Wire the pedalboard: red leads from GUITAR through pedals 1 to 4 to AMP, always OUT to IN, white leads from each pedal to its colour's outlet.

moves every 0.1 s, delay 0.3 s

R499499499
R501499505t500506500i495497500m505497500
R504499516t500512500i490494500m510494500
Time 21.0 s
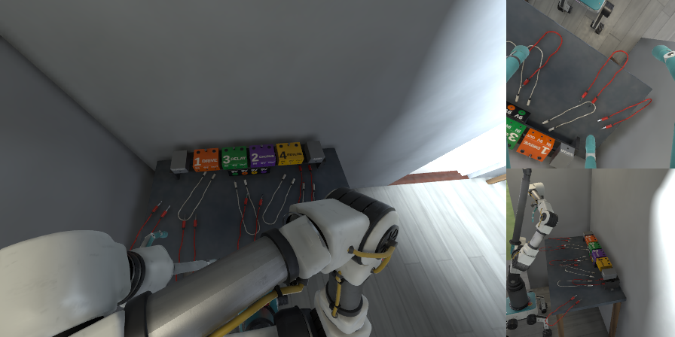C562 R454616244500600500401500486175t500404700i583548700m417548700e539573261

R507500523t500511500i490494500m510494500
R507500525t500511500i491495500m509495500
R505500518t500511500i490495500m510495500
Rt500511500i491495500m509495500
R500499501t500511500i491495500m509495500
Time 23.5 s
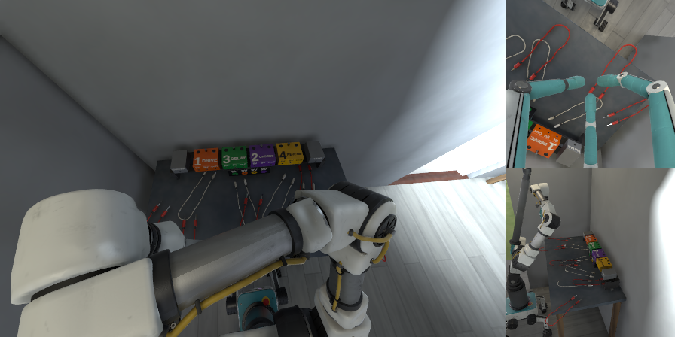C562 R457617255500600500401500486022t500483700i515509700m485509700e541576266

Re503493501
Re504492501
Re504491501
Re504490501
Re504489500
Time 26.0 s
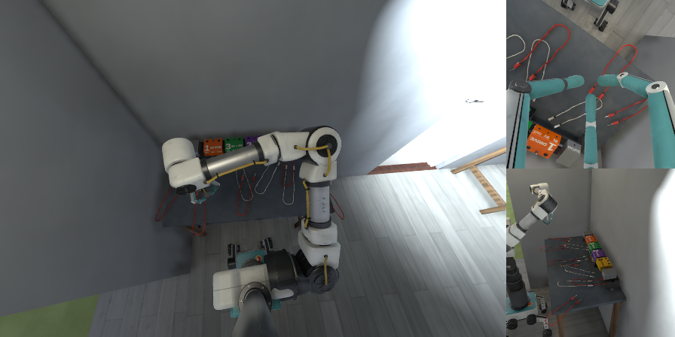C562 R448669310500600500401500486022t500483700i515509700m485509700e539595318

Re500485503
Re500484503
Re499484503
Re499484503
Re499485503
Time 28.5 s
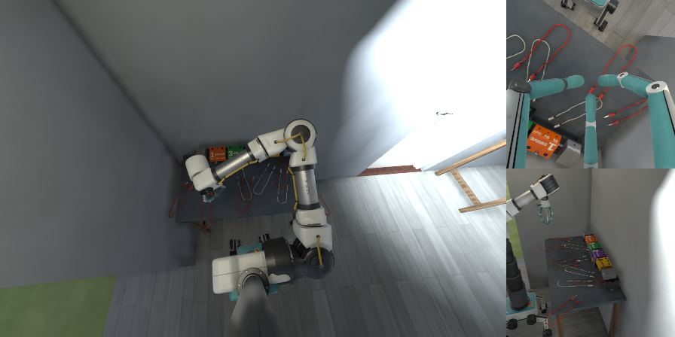C562 R446709323500600500401500486022t500483700i515509700m485509700e533609336

B501504500
B503514500
B506529500
B509543500
B511553500
B511557500
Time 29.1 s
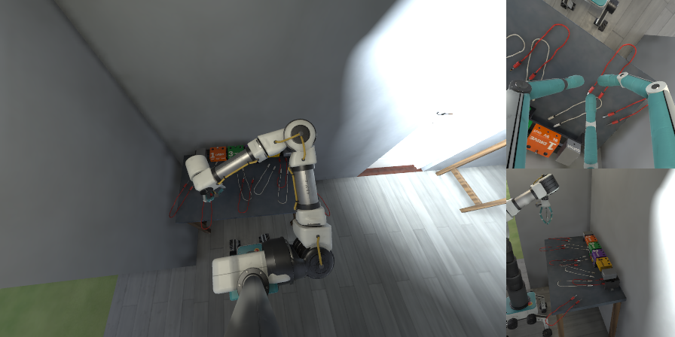C562 R443708323499600500401499486022t500483700i515509700m485509700e526609335

B511555500
B510547500
B508534500
B505520500
hold
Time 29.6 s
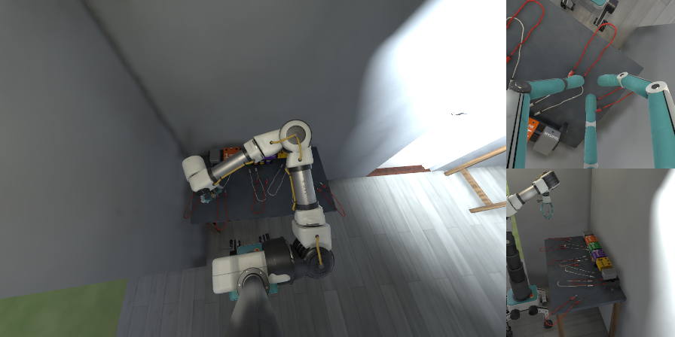C562 R446709323501600500401501486022t500483700i515509700m485509700e533609336

hold
hold
hold
hold
hold
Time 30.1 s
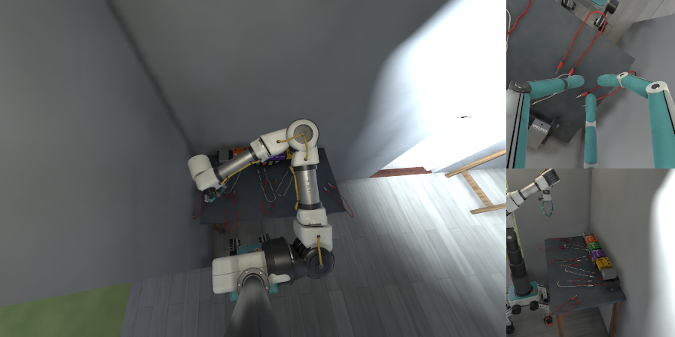C562 R450709323500600500401500486022t500483700i515509700m485509700e539609337

hold
hold
hold
hold
B500500500
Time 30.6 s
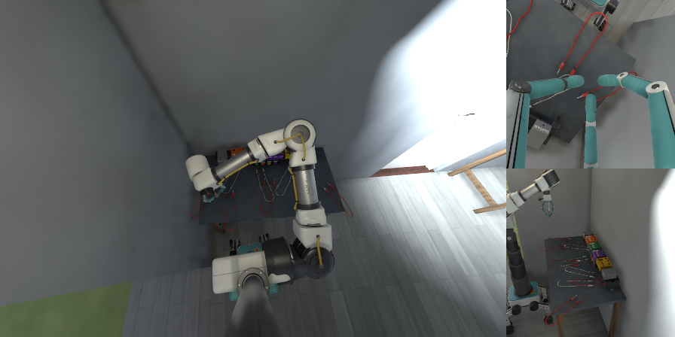C562 R446709323500600500401500486022t500483700i515509700m485509700e533609336

R499499499
R497500499500499501500
R494501500500497502500
R492502501500494503500e503513507
R490502502501492504500e504518509
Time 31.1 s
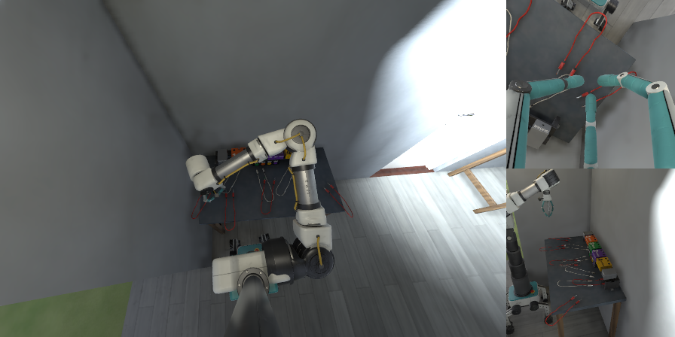C562 R446709323500600500401500486022t500483700i515509700m485509700e533609336

R487503504501489506500e506523511
R484503505501488508500e508526512
R482504507502486509500e509532514
R480504509503484511500e510536514
R479505511504483512500e512540514
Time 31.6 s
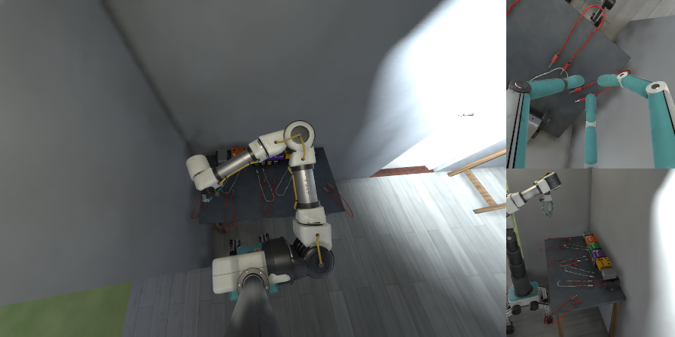C562 R441710325492600500404492472022t500483700i515509700m485509700e535617340

R478505513505482513500e513544513
R478504515506482514500e515549512
R478504517508482515500e515554510
R480505521510483515500e519557508
R483505524512483515500
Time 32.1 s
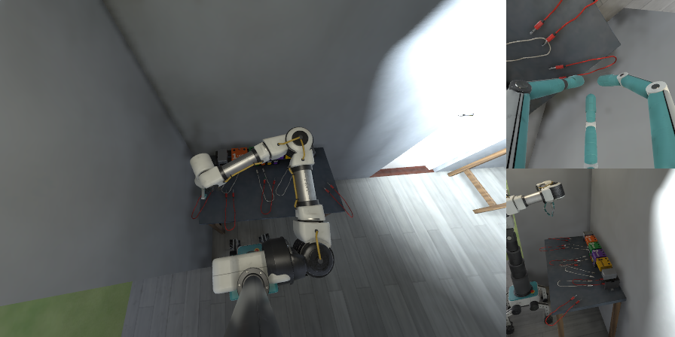C562 R431712331474597501418478448022t500483700i515509700m485509700e540635346

R486506528513485515500e522563501
R490507531515486515500e523570497
R496510535517488513500e524577492
R502510538520489512500e525569487
R508513539521491510500e526567482
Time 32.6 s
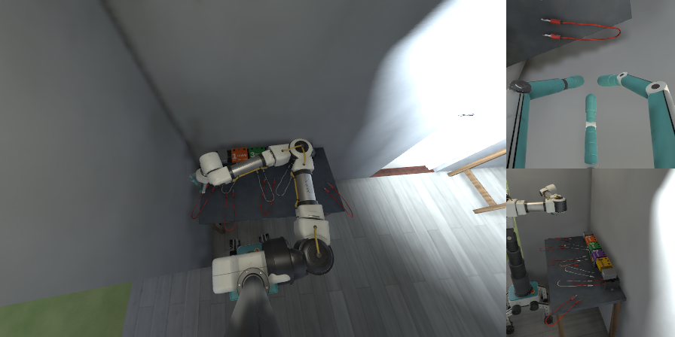C562 R423714341454588507438473426022t500483700i515509700m485509700e548661347

R515517540523493507500e527566477
R522521541524495504500e527565472
R530524540525497501500e528562467
R537526539525498499500e529558463
R543528536525499495500e529554460
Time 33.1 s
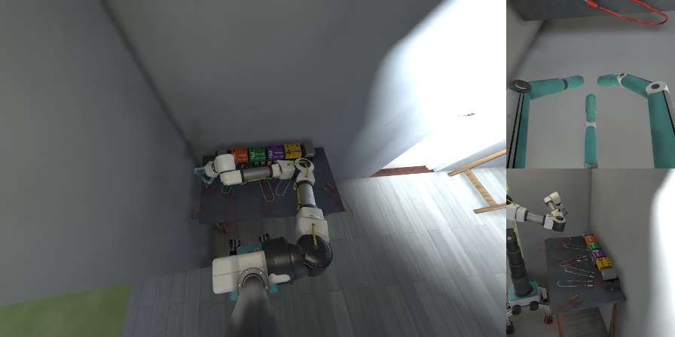C562 R426720362438574526455493411022t500483700i515509700m485509700e558691339

R548530532524500492500e528549457
R552532527524500489500e528544455
R555532522523501486500e527540454
R558532517522501484500e526535454
R559530513521501482500e526530454
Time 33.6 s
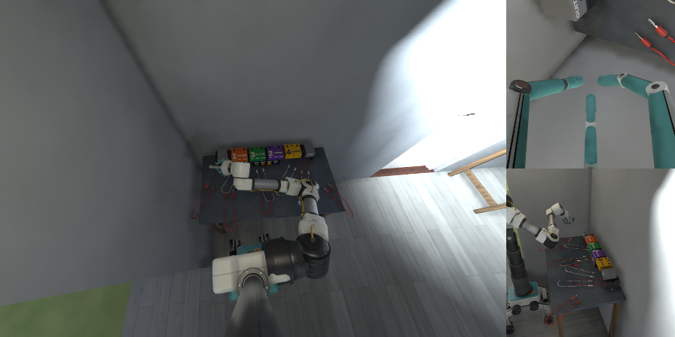C562 R443731379442566548458526413022t500483700i515509700m485509700e570714322

R558529508519501481500e525525454
R556526504517501480500e523520456
R553524500515500479500e521516458
R550521497514500479500e520513461
R546518495512500480500e518510464
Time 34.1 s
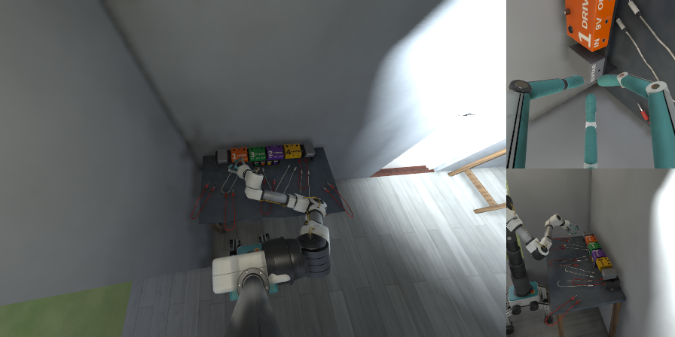C562 R473746387460560569471564429022t500483700i515509700m485509700e581727302

R542515493511500481500e517508467
R537512492509500483500e515506471
R531510492508499485500e513504474
R526507493506499487500e511502479
R520505494505499489500e509501483
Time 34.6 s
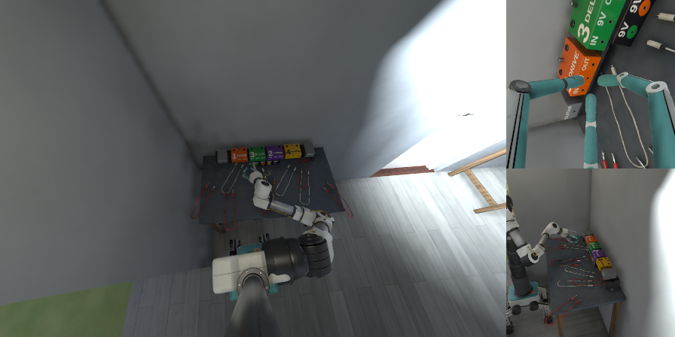C562 R493754387476556579492580441022t500483700i515509700m485509700e589732286

R515503495503500492500e507500488
R510502496502500494500e505499492
hold
R501500498
hold
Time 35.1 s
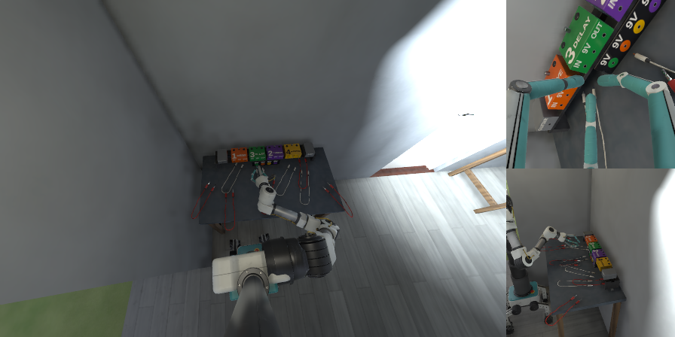C562 R505757385485553583508585447022t500483700i515509700m485509700e592732279

hold
R499501499
R499510503499500500500
R499521507497500499500
R498533512495499499500
R498542515494499499500
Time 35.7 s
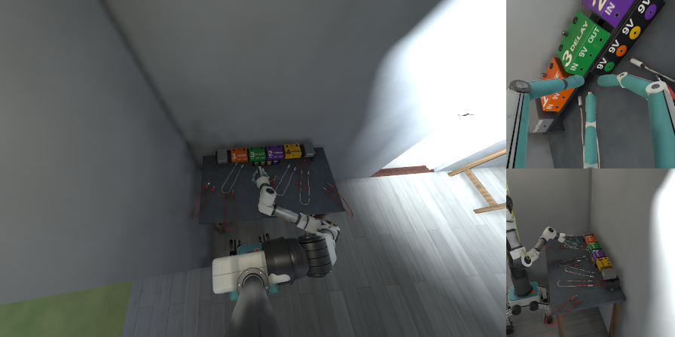C562 R506758385485554583509584447022t500483700i515509700m485509700e592733279

R498547516493498499500
R498547516493498499500
R499541512494499499500
R499532507496499499500
R499519502
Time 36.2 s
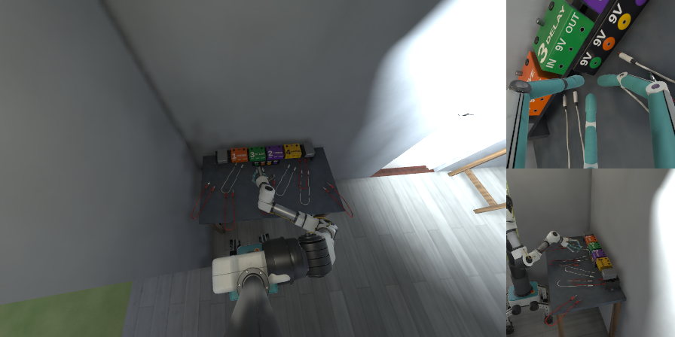C562 R505775390485560578511580441022t500483700i515509700m485509700e589733282

R499508500
hold
hold
hold
hold
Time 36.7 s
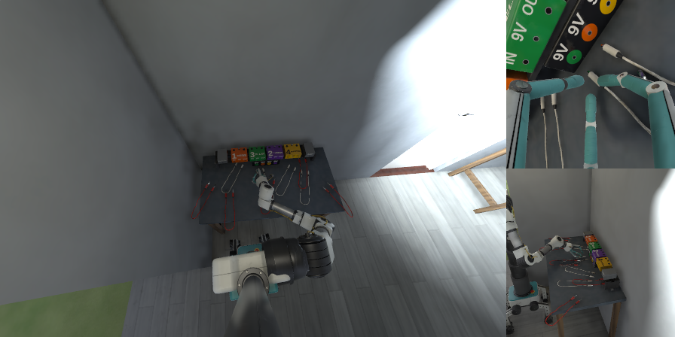C562 R505787393485564575513577437022t500483700i515509700m485509700e587734283

hold
hold
R500498500
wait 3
R498508503500499500500
R498516507500498500500
R498520507500498500500
R499517504500498500500
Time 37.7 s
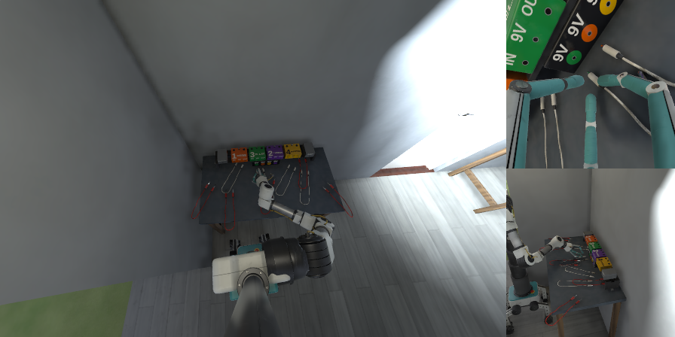C562 R505787394484564575513577437022t500483700i515509700m485509700e587734283

R499510501
hold
hold
hold
Ri480491492m520491492
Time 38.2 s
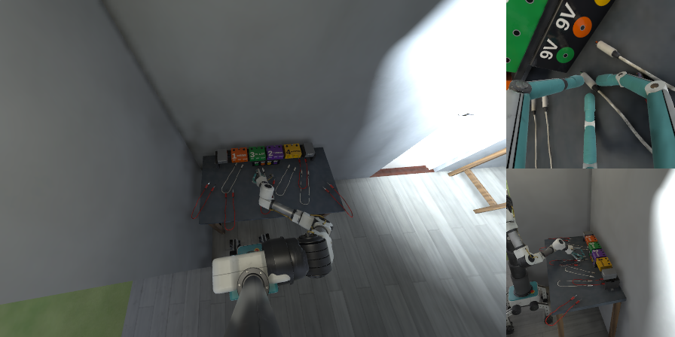C562 R505793396482564575514577438020t500483700i514506699m486506699e585735284

hold
Ri485493494
Ri487499496m512499496
Ri488500496m512500496
hold
hold
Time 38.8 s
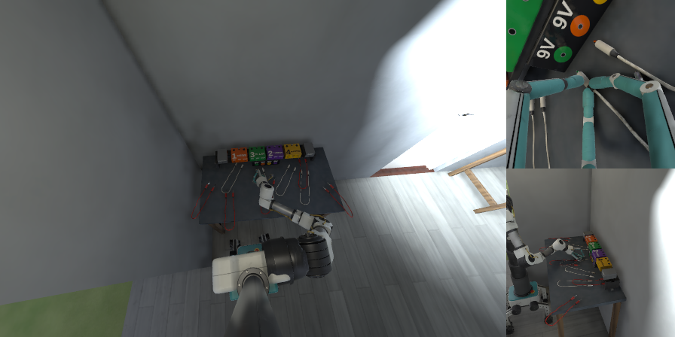C562 R505794396482564575514577437009t500483700i507500696m493500696e585735284

hold
hold
R489492497500503500500e488506499
R476486494500508500500
R459485490499513500500
R452489489500517499500
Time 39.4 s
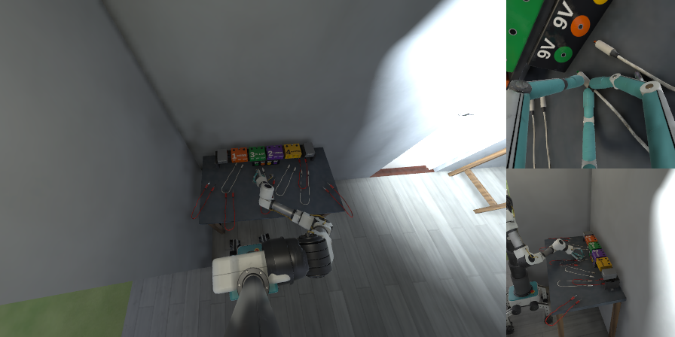C562 R503793395484564575513577437009t500483700i507501696m493501696e584735283

R462492492500516499500
R482493498502511500500
R515495506502502500500
R539497513502495500500
R545500517501493500500
